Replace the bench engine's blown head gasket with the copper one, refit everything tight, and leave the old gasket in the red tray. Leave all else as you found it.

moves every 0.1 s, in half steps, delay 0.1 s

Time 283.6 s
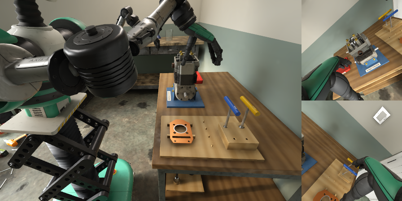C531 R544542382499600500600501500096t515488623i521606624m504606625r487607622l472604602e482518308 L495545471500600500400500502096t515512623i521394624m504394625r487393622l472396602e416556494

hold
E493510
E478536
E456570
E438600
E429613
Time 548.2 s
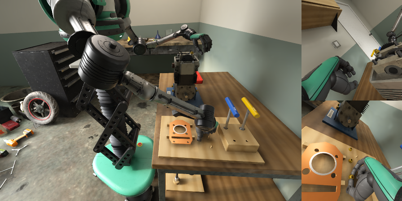C531 R551620365502600504549495587003t517533606i518559608m506544568r490541560l478540555e473524330 L577551467528580447466560573016t515469624i521438625m504438625r488437622l472435609e478549520

hold
R500498500500498500500t500501500i501498499
Rt500499500i500499500
R502498500i500501500
R500496500500502500500t500498500i499502500
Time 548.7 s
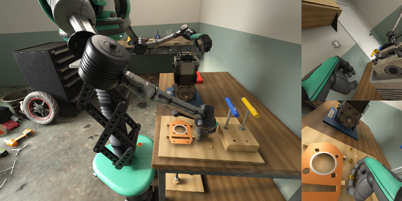C531 R551620365502600504548495588004t517533606i518559608m506544568r490541560l478540555e474524330 L577551467528580447466560573016t515469624i521438625m504438625r488437622l472435609e478549520

R500494500t500497500i499503500
R500490500t500495500i499506500m500500502r500500501l500500501
R500484500t500495500i499506500m500500504r500499503l500500502e501484490
R500474500t500497500m500500505l500500503
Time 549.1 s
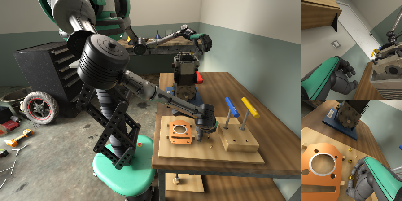C531 R551618365502600504549495587010t517528606i518564608m506544569r490541561l478540555e473523329 L577551467528580447466560573016t515469624i521438625m504438625r488437622l472435609e478549520

R500462500i500502500m500500504r500499503l500500502
R500454500r500500502l500500502
R498466498r500500502
Rm500500501l501500501
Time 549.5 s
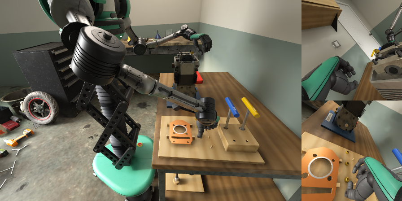C531 R551611365502600504549495587014t517526606i517567608m506543573r490540565l478540558e472518325 L577551467528580447466560573016t515469624i521438625m504438625r488437622l472435609e478549520

R498500502500500500500r500500501
Rl501499501
hold
R503488506500504500500t500501500i500499500
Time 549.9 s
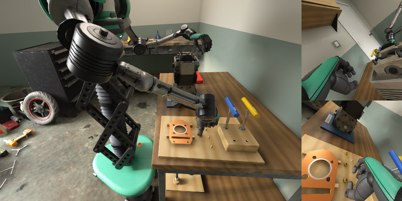C531 R551610365502600504549495587014t517526606i517567608m506543574r490540566l479540559e472518325 L577551467528580447466560573016t515469624i521438625m504438625r488437622l472435609e478549520

R503470516500510500500t500505499i500495498m500500498r500500499l500500499
R505446530500520500500t500502500i500498500m499500500r500501500l501500500
R506426546500526500500t500505499i501496499m500500498r500501499l500500499
R505414558500528498500t500499501i500501501m500500501r500500501l500500501e500442478
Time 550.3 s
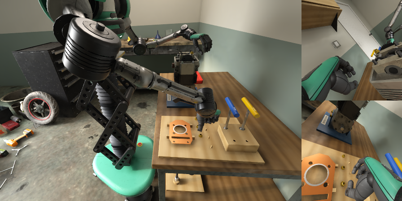C531 R551603369502600504557496582009t517529606i518564607m506543573r490540566l479539559e470512322 L577551467527580447466560573016t515469624i521438625m504438625r488437622l472435609e478549520

R502412568500524500500e505444484
R498414572502520500500e509454491
R495418577502516500500t500499500
R495418575500514500500
